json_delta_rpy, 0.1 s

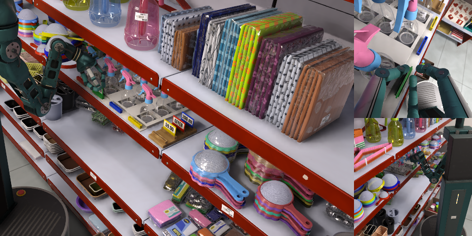R 331 282 423, 64 -21 -74, -47 -86 -17, 18, tips 0 -18 152, 15 8 152, -15 9 152. Base. Camera 940 -1126 1315, -14 82 -56, 96 25 12

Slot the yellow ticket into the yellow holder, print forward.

{"arm": {"position": {"x": 11.9, "y": -8.7, "z": 6.8}, "rotation": {"roll": -0.2, "pitch": -0.4, "yaw": -0.1}}}
